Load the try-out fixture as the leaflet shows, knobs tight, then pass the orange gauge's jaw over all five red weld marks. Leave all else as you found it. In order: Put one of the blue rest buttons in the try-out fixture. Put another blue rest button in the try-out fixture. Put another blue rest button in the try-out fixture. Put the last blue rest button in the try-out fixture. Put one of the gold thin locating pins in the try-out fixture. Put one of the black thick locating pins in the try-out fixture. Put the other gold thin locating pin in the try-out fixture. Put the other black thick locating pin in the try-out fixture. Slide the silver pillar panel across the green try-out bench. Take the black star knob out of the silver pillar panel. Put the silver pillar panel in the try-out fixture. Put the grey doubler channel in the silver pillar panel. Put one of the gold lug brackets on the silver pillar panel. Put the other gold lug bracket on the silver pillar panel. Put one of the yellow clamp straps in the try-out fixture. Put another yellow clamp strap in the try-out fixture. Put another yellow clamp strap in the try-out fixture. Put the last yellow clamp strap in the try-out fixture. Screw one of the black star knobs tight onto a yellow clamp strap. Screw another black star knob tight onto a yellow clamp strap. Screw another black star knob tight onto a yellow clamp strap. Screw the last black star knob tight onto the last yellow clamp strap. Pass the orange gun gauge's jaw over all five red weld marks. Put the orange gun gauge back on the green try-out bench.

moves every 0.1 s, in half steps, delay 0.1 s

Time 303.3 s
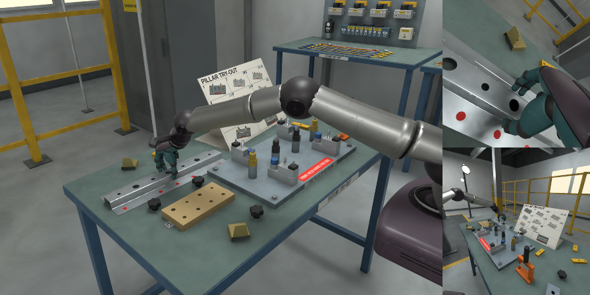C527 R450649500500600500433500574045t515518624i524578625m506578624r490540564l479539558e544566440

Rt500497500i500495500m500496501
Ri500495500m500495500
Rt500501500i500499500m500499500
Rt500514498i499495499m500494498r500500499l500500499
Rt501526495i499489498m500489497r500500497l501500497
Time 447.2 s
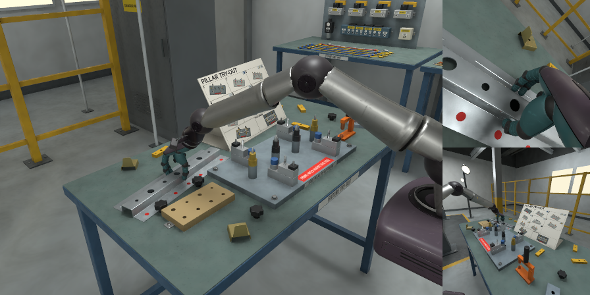C527 R458649497500600500418500557048t515516624i524579625m506579625r490540566l479539559e551556446

Rt500503500i500495500m500496500
Rt500498500i500495500m500496500
Ri500501500m500496500
Rt501508499i500497499r500500499
R504498500500498500500t501521496i499490498m500492498r500500497l500500498
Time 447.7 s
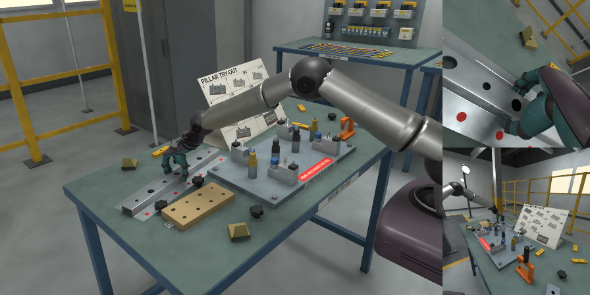C527 R458649497500600500418500557044t515516624i524575625m506575625r490540566l479539559e551557446

Rt502531492i499485497m499487496
Rt502530492i498484497m499485495r500500497l501500497
Rt502531492i498483497m499484495r500500497
Ri498483496r500500497l501501498
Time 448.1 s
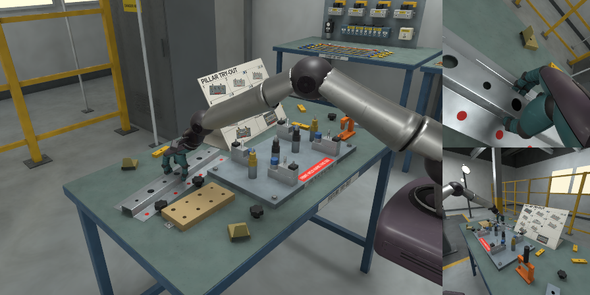C527 R458649497500600500417500556040t515519624i523574625m506574625r490540562l479539556e551556446

Rm500485495r500500497l500500498
Rr500500497l500500498
R503496499
R503488499t502531491r500501498l500501498
R503464499
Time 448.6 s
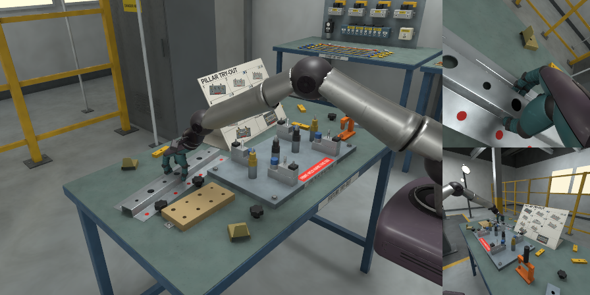C527 R458649497500600500417500556040t515519624i523574625m506574625r491540559l479540554e551556446

R504432500
R504382500r499501498l500501499
R508342502
R513334501t502517494i500490498m500491498r499501499l500501499
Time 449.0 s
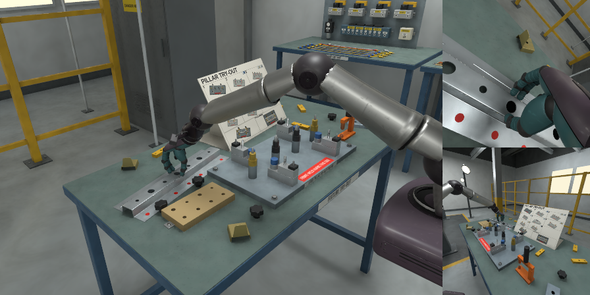C527 R458638498500600500417499556002t516543618i522560622m506561621r490541557l479541552e555549445

R516334504500502500500i500493499m500493499r500502499
R519358503t498484508i502505504m500504505r500499510l501498508
R517406502t498486508i501504503m500504505
Rt499490506i501501502m500502504
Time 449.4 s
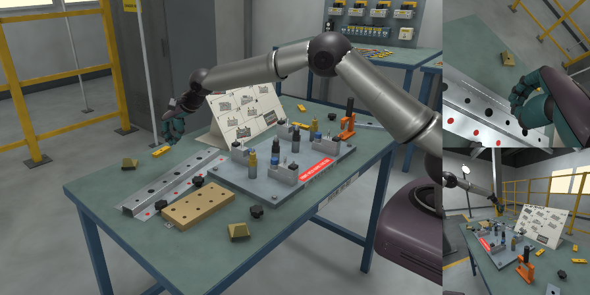C527 R460614498500600501418499557002t516542621i523560624m506559623r490541562l479540556e561540443

R506484501498500499500t500501501i500496500m500497501
Rt500505500i500495500m500495500
Rt500505500i500495500m500495500
Rt500504500i500495500m500495500
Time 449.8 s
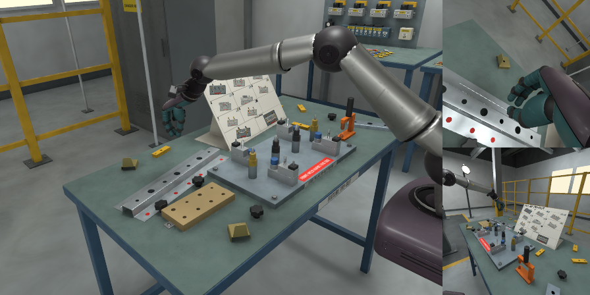C527 R460611498500600500418500557002t515539624i524557625m506556625r490540566l479539560e561540443

Rt500500501i500498500m501500500
R501518498t500483500i500513500m500516500
R498544499t500472500i500529501m500525500
R495584497t500472500i500525501m500528500
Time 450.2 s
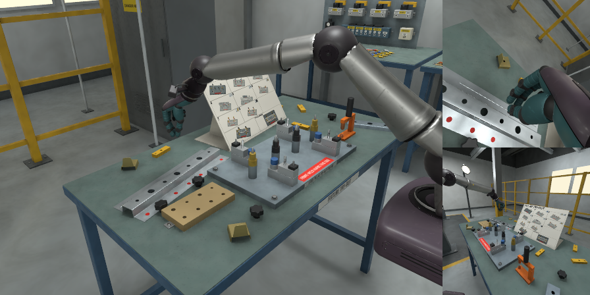C527 R460612498500600500418500557015t515533625i524561626m507563626r490540566l479539560e561541443

R492614498t500480499i500519499
R491624495500498500500
R493614496
R496580495
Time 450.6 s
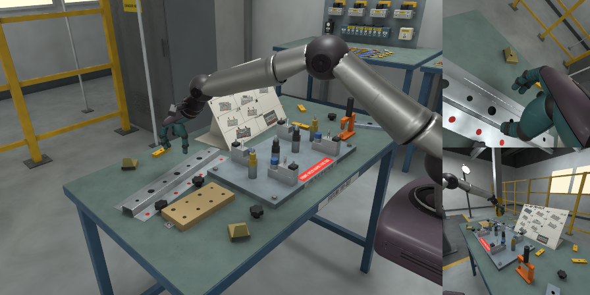C527 R459629498500600500417500556063t515508624i524586625m507586625r490540566l479539560e556548445

R499544497
hold
R503504499
R503500499
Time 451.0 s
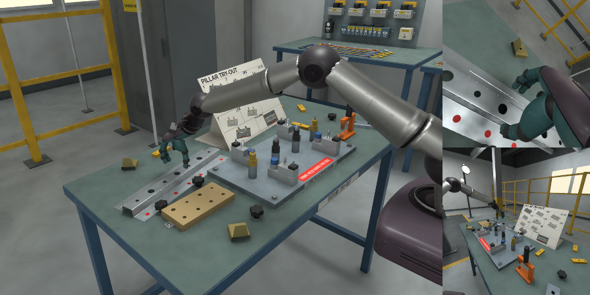C527 R458637497500600500417500556064t515507624i524586625m507586625r490540566l479539560e554550445

hold
Rt500504500i500497500m500497500
R502514501t500506500m500498499
R502538501t500503500m500499500
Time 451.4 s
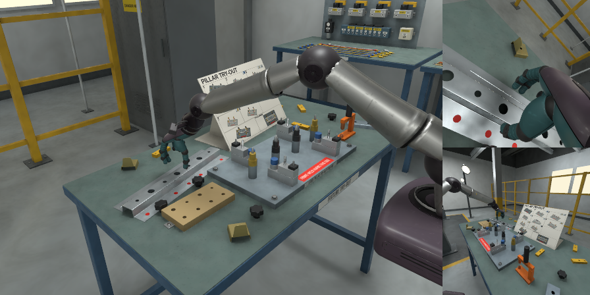C527 R458637497500600500417500556059t515510624i524584625m507584625r490540566l479539560e554550445

R502560501i500499500m500499500
R502570501502500501500t500502500i500497500m500498500
R503556499t500505500i500495500m500495500
R503538499i500495500m500495500
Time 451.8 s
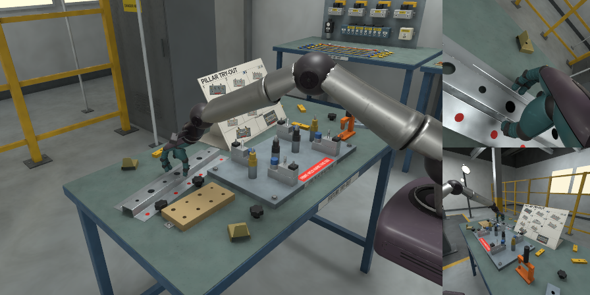C527 R458647497500600500417500556053t515513624i524581625m507582625r490540566l479539560e552555446

Rt500504500i500495500m500495500
Rt500504500i500495500m500495500
Ri500495500m500495500
Rt500499500i500495500m500495500
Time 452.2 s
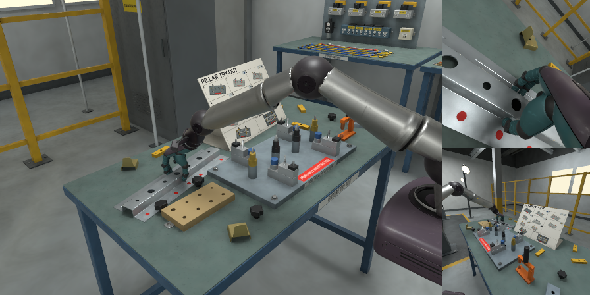C527 R458649497500600501417500556043t515516624i524575625m507575625r490540566l479539560e551556446

Rt500502500i499499500m500499500
Rt501515498i499494499m500494498r500500498l500500498
Rt502527494i498489498m499489497r500500497
Rt502531491i499485496m499486495r500500497l500500497
Rr500500497
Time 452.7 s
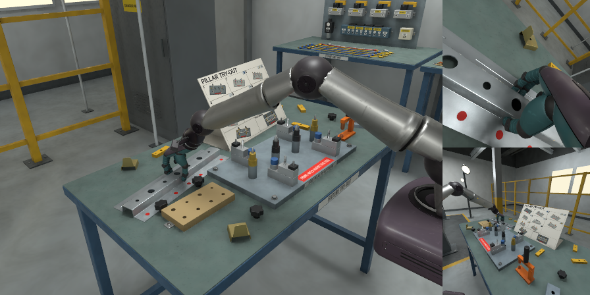C527 R458649497500600501417500556040t515519624i523574625m506575625r490540564l479540557e551556446

Rt503531491i499483496m500484495r500500497l501501498
Rr500500497l501501498
Rr500500497l500501498
hold
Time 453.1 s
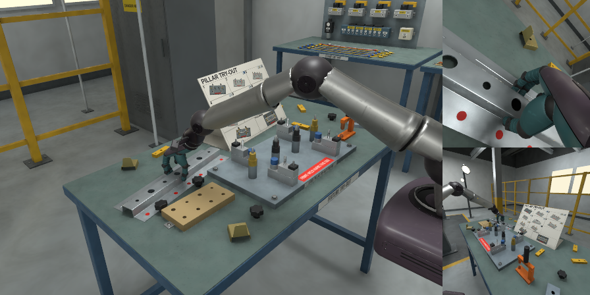C527 R458649497500600500417500556040t516519624i524574625m507574625r490540560l479541554e551556446

R503496499t502531491r500501497l500500498
R503492499
R503472499r500501498l500501498
R504444500
R504398500
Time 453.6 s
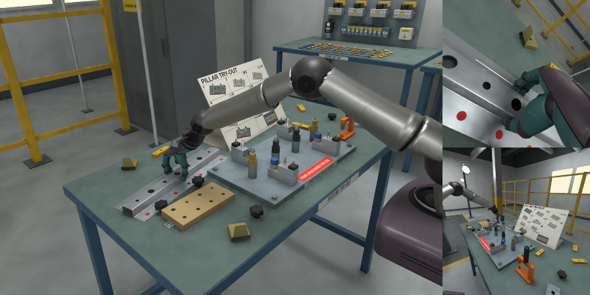C527 R458649497501600500417500556040t516520624i524574625m507575625r490541557l478541552e552555446

R506352501r500501499l500500499
R513334501t502523492i498487497m499487496
R517334502i499492499m499492499r500501499
R520346504498502499500t498484508i501505504m500504505r500498510l501497508
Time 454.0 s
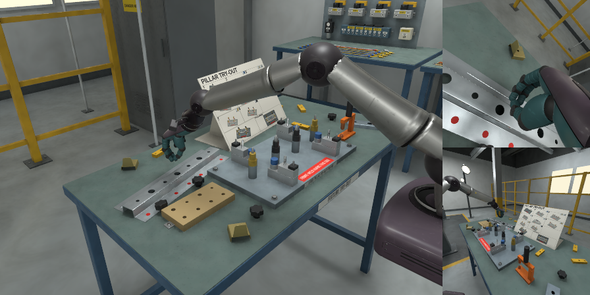C527 R459627498500600501417499556000t517549616i522558622m506557620r490542556l478542551e558544444

R517392502t498485508i501504503m501504505
R512442502t498490506i501501502m501502504l501499507
Rt500501502i501496501m500497501
Rt500505500i500495500m500495500
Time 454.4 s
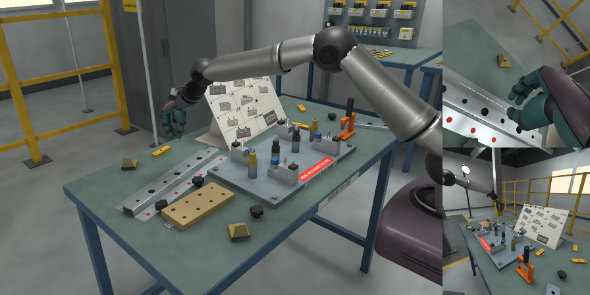C527 R461611498500600500418500557009t515535624i524560625m506559625r490540566l479539559e561540443

Rt500506500i500494500m500494500
R503500499t500497500i500501500m500504500
R501522498t500481500i500513500m500516500
R498552499t500470500i501528500m500530500
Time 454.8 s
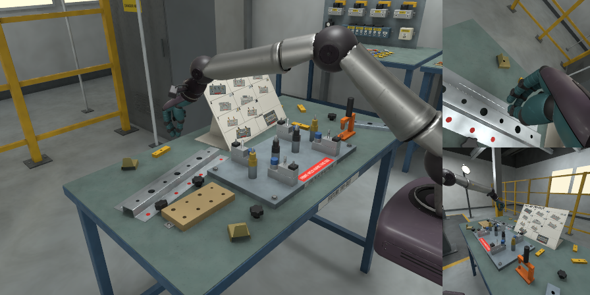C527 R461611498500600500418500557004t515538625i524557626m506557625r490540566l479539560e561540443

R495592497500498500500t500473500i500523500
R490618497i500517499m500515499
R491622495
R493608496499498502500m500502500
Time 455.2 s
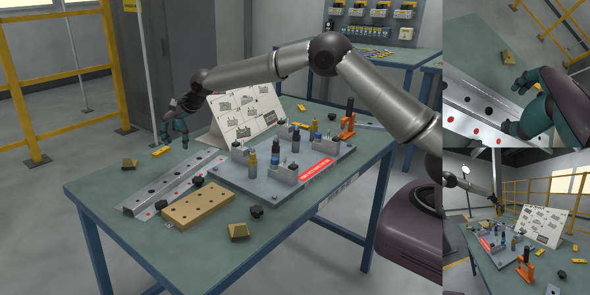C527 R459625498500600500417500556061t515508625i524584625m506585625r490540566l479539560e557546444

R497572496
R499538497
hold
hold
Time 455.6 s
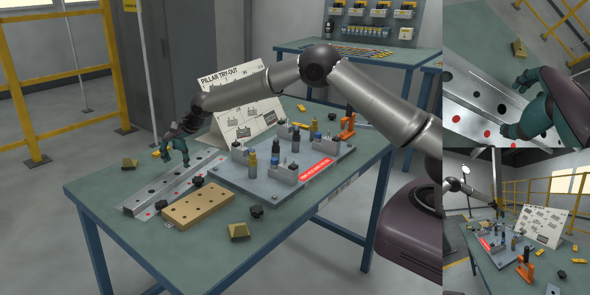C527 R458637497500600500417500556064t515507625i524586625m507586625r490540566l479539560e555550445

hold
hold
R502522501t500502500i500498500m500499500
R502546501t500510499i499494500m500495499r500500498l500500499
R502566501t500503500i499498500m500498500r500500499l500499500
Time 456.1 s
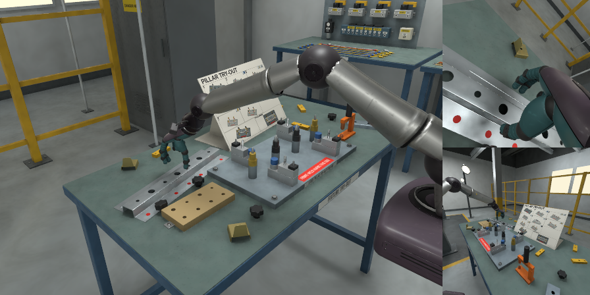C527 R458638497500600500417500556062t515508625i524585625m507586625r490540566l479539560e554551446

R503568499t501511499i499493500m500494499r500500498l500500498
R503550499502500501500t500504500i500495500m500495500r500500501l500500501
R504530500l500500501
Rt499498500i501495500m500496501
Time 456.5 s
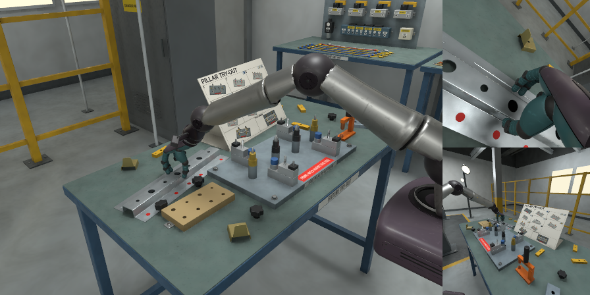C527 R458648497500600500417500555046t515517624i523578625m506579625r490540565l479539559e552556446

R504504500m500496500
Rt500499500i500495500m500495500
Ri500501500m500495500
Rt501506500i499497500m500498500
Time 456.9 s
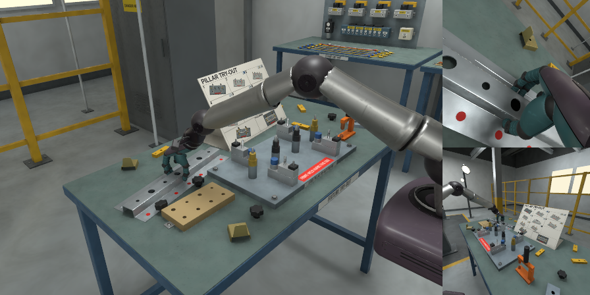C527 R458649498499600500417499556044t515516624i524575625m506575626r490540566l479539560e552556446

Rt501518498i499492499m500493498r500500498l500501498
Rt502529493i499485497m499487496r500500497l501500497
Rt502530492i499484496m499485495r500500497l501500497
Rt503531491i498482496m499483495r500500497l501501497
Rr500500497l501500497
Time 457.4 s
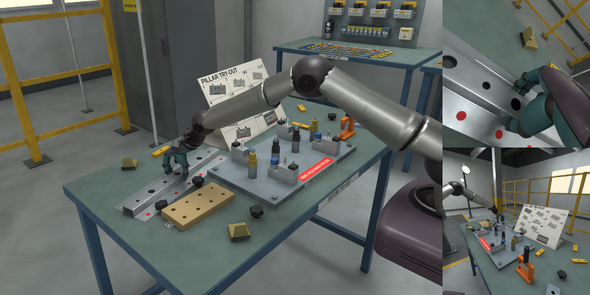C527 R458649497499600500417499556040t515519624i524574625m506574625r490540563l479539557e552556446

Rr500500497l500500498
Rr500500497l500500498
hold
R503496499r500501498l500501498
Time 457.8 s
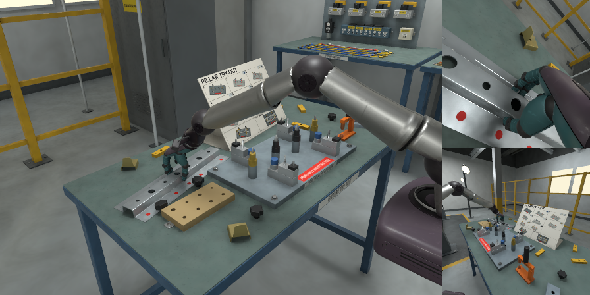C527 R458649497499600500417499555040t515519624i523574625m506574625r490540559l479540553e552556446

R503490499
R503466499
R504434500500500500500r499501499l500501499
R504384500
R508340502
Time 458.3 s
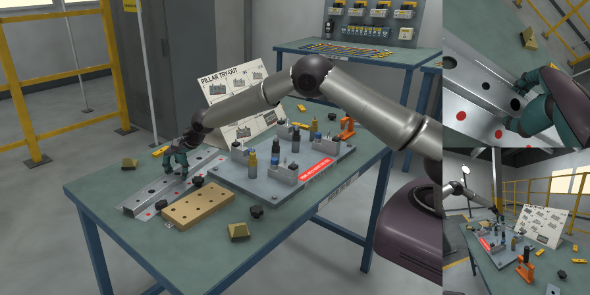C527 R458646497500600500417500555035t515522624i523572625m506572625r490541557l478541552e554552446

R513330501t502518493i499488497m500489497r500501499l500501499
R516332504t500508498i500492499m500493499
R519358503t497484508i502504503m501504505r500499509l501497508
R517406502t498486508i501503503m501504505r500498510
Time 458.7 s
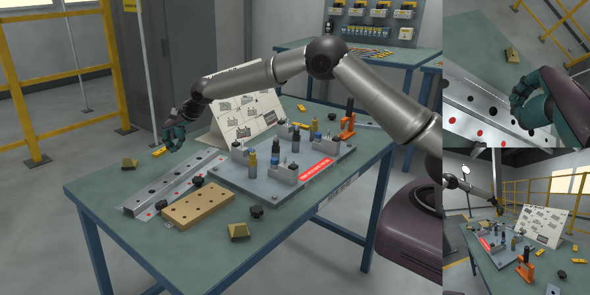C527 R459619498499600500417499555000t517548617i523557623m506554621r490542557l478542551e560541443

Rt498491506i501500502m501501504
Rt500502502i500497501m500497501l500500502
Rt500506500i500494500m500495500
R503498499t500503500i500498500m500499500
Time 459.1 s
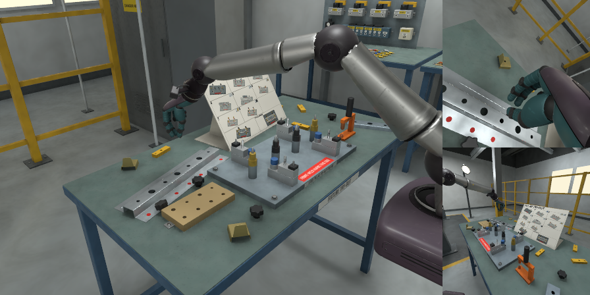C527 R461611498500600500417500555004t515538625i524557626m507556626r490540566l479539560e562539443

R501518498t500485500i500513500m500514500
R499544497t501476500i500525500m500522500
R495584497t500472500m500526500
R490614497500498500500t500480499i500518499m500519499
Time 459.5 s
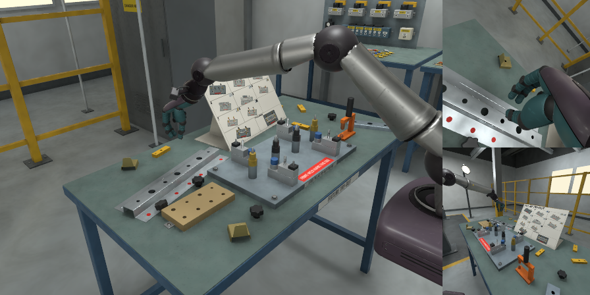C527 R461615498500600500417500555035t516523625i524573626m507572626r490540566l479539560e560541443

R490624497
R491614495m500504500
R495580497
R499544497
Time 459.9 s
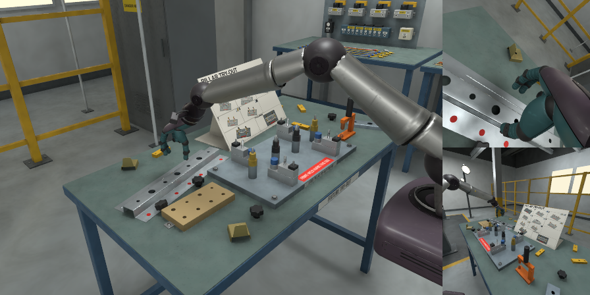C527 R459633497500600500416500555064t515508624i524586625m507587625r490540566l479539560e555549445

hold
hold
hold
R503522499t500503500i500497500m500498500
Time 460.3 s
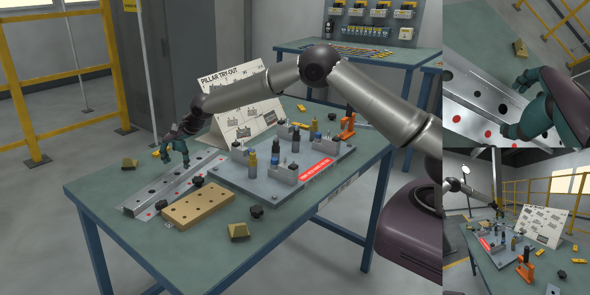C527 R458637497500600500416500555064t515507624i524586625m507587626r490540566l479539560e555550445

R502546501t500504500i500498500
R503566499t500510500i500495500m500496499r500500498l500501498
R502568501t500504500i500498500m500498499r500500499l500501500
R503550499t500512499i499493500m499493499r500500498l500500499
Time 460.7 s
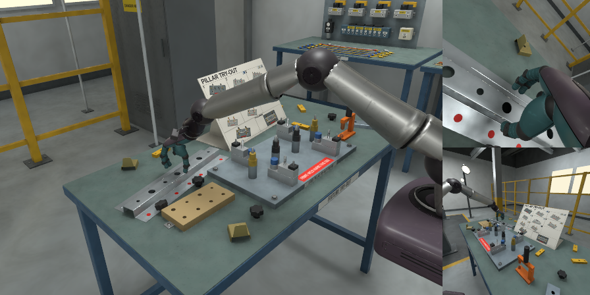C527 R458644497500600500416500555054t515514624i524582625m507584625r490540565l478539559e553554446

R503532499t500503500i500495500m500496500r500500501l500499501
Rt500503500i500495500m500496501
Rt500497500i500495500m500496501
Rm500496500
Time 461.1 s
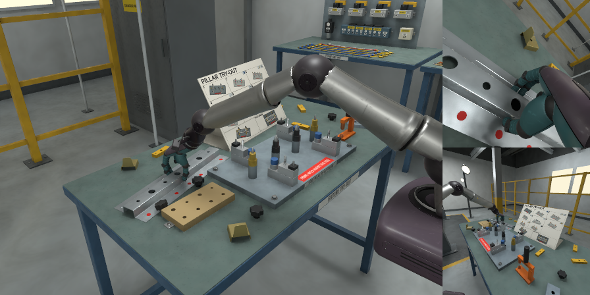C527 R458649497500600500416500555045t515518624i524577625m506579625r490540566l478539559e552556447

Ri500501500m500495500
Rm500495500
Rt500506500i500497500m500498500
Rt501518497i499490498m500492497r500501498l501501498
Rt502529493i499485497m499487495r500500497l501501497
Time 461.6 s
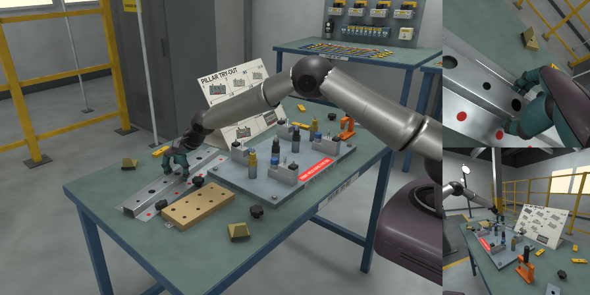C527 R458649497500600500416500555043t515517624i524575625m506575626r490540566l478539559e552556447

Rt502530492i499484497m499485495r500500497
Rt502530492i499483497m499484495r500500497l501500497
Rr500500497
Rr500500497l500500498
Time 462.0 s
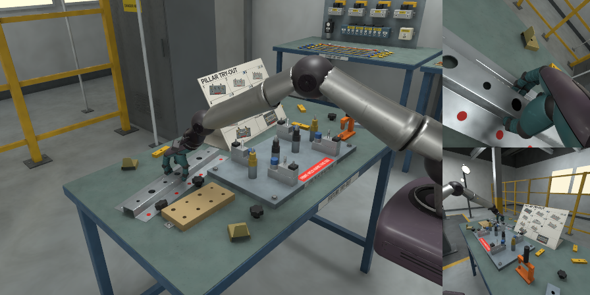C527 R458649497500600500416500555040t515519624i524574625m506574625r490540562l479540556e552556447

Ri498484496r500500497l500500498
R504496500
R504488500t503531491r500501497l500501498
R504464500
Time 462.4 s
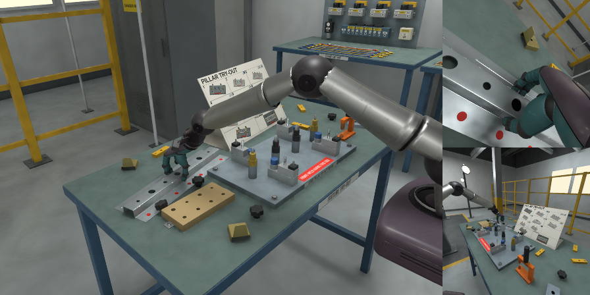C527 R458649497500600500416500555040t515519624i524574625m506574625r490540559l479540553e552556447

R504432500
R506384501t503530491i498483496r500501499l500501499
R506342501
R512334502t501518494i499488498m500489498r499501499l500501499
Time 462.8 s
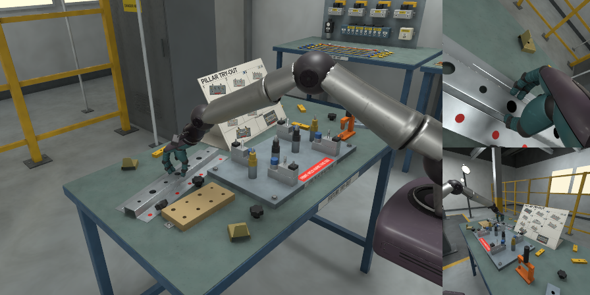C527 R458638497499600500416499555003t517543618i522560622m505561621r490541557l478541552e555549445

R514334503t500507498i500492499m500493499r499501499
R518358505t497484508i502504503m501504505r500498510l501498508
R517406502t498486508i502502503m501504505
Rt498490506i501501502m501502504r500499508
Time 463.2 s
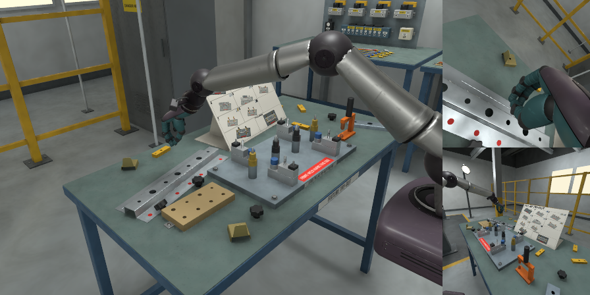C527 R460614498499600500416499555002t516542621i523559624m506558623r490540561l479540555e561540443

Rt500502502i500496501m500497501
Rt500506500i500494500m500495500
Rt500502500i500498500m500499500
R501516498t500484500i500512499m500515500
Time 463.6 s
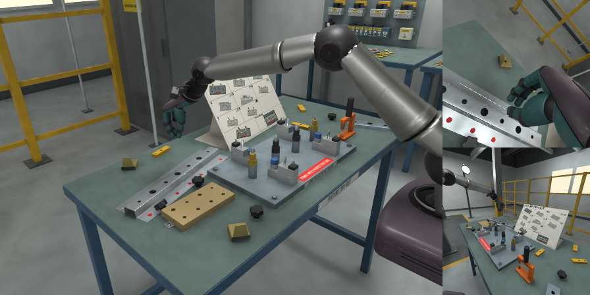C527 R461611498500600500416500555001t515540625i524555626m506556626r490540566l479539559e562539443

R499544497t500471500i501529500m500523500
R495584497500498500500t500471500i500525500m500526500
R492614498t500482499i499518499
R492622498i499507499m500509499
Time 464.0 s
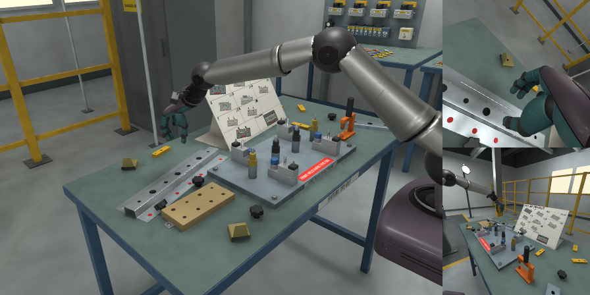C527 R460619497500600500416500554055t515512625i524582626m507581626r490540566l479539559e559543444

R493612496500498500500i500503500
R497578496m500501500
R499544497
hold
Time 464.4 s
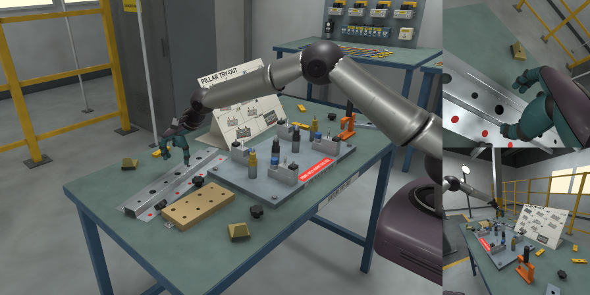C527 R459635497500600500415500553064t515507624i524586625m507586625r490540566l479539559e555549446

hold
hold
R503522499t500503500i500498500m500498500
R504546500t500504500i500499500
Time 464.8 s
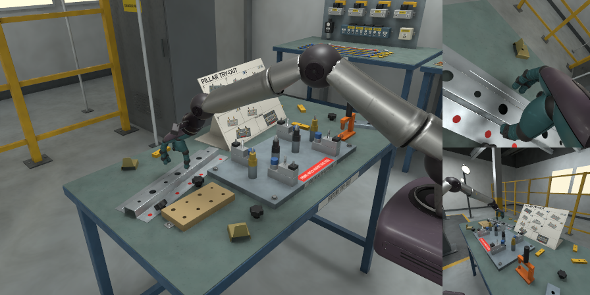C527 R458637497500600500415500553064t515507624i524586626m507586625r490540566l479539559e555550446

R504566500t500511500i500496500m500495499r500500498l500500499
R504568502t500504500i500498500m500498500r500500499l500499500
R502550501t501512499i499493500m500493499r500500498l500500499
R503530499t500503500i500495500m500495500r500500501l500500501
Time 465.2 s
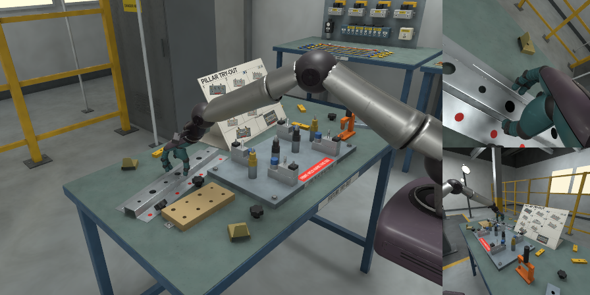C527 R459646497500600500415500553053t515515624i524583626m507582625r490540565l479539559e553555447

R503512499t500503500i500495500m500495500
R503504499t500498501i500495500m500496501
Rt500498500i500495500m500496500
Rt500501500i500499500m500499500
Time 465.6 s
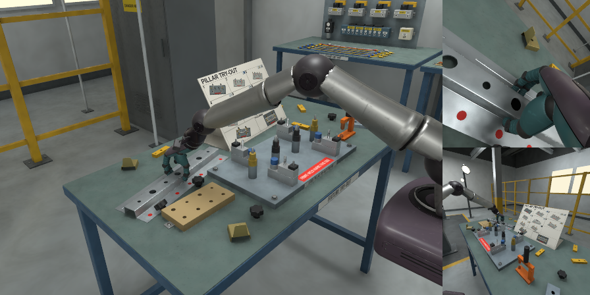C527 R458649497500600500415500553044t515517625i523576626m507576625r490540566l478539560e552556447

Rt501514498i500494499m500495499r500500499l501500499
Rt502525495i499489498m499489497r500500497l501500497
Rt502531491i498484496m499485495
Rr500500497l501500497
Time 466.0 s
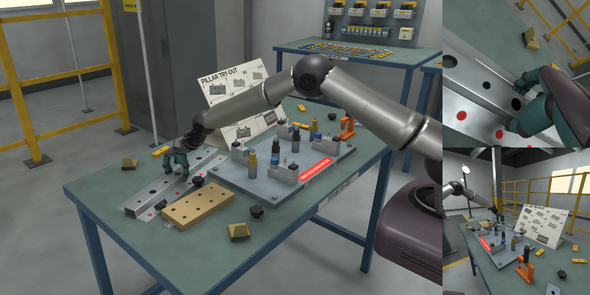C527 R459649497500600500415500553040t515520624i523575625m506575625r490540563l479539557e552556447

Rt503531491i499482496m500484495r500500497
Rl500500498
Rr500500497l500500498
hold
Ri498483496r500501497l500501498
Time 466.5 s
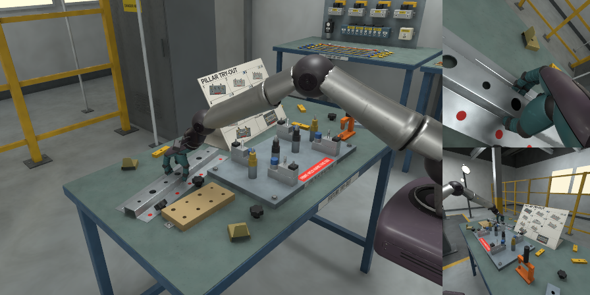C527 R459649497500600500416500554040t516519624i524574625m507574625r490540559l479539554e552556447

R503496499
R503488499
R503464499r500501499l500501498
R503432499
R504384500
